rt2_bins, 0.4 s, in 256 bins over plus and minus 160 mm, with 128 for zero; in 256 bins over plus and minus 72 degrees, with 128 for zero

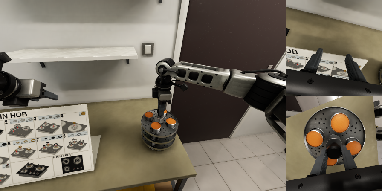R 512 -151 213, 0 0 -100, -100 9 0, 32. L 507 303 329, 71 1 -71, 0 -100 -1, 53. Base. Camera 129 -13 542, 84 -12 -53, -14 -99 0

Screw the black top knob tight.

0 129 128 129 128 128 105 255 128 128 128 128 128 128 132 128 128 128
